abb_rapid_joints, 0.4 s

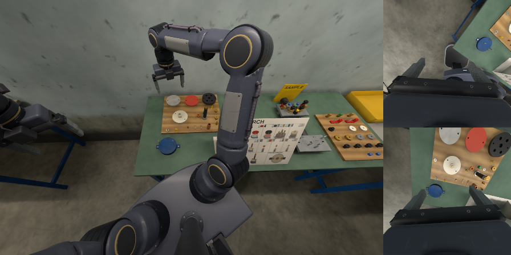R joints -4 27 7 78 -23 80 27, 509 -208 324, -1 0 -100, -19 -98 0, 110. L joints -14 4 1 92 -19 89 16, 385 226 409, 0 0 -100, 0 -100 0, 110. Torso joints 587. Base. Head -32 59. Camera 31 -35 765, 44 -27 -86, -52 -85 0
T_ROB_R: MoveAbsJ [-4.5,27.1,7.0,78.4,-23.2,79.8,27.2], vmax, fine, tool0;
T_ROB_R: g_MoveTo 110.0;
T_ROB_L: MoveAbsJ [-13.8,4.0,1.0,92.1,-19.4,89.3,16.0], vmax, fine, tool0;
T_ROB_L: g_MoveTo 110.0;
Set_torso [587.0];
Set_base [0.0,0.0,0.0];
Set_head [-31.6,58.9];

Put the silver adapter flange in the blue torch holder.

T_ROB_R: MoveAbsJ [-0.3,45.2,2.4,59.7,-22.3,76.6,32.0], vmax, fine, tool0;
T_ROB_L: MoveAbsJ [-13.8,3.9,1.0,92.2,-19.4,89.3,16.0], vmax, fine, tool0;
Set_base [0.1,-0.1,0.0];
Set_head [-31.5,58.9];
